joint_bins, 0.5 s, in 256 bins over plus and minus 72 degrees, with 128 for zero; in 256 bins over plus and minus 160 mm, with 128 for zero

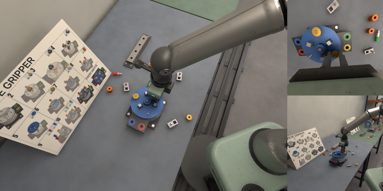R joints -5 33 50 112 -33 51 -152, 376 322 102, 0 0 -100, 69 -73 0, 23. Torso joints 523. Base. Camera 155 464 686, 37 -14 -92, -34 -94 1

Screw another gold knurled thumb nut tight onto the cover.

109 120 103 127 147 122 222 0 128 128 128 128
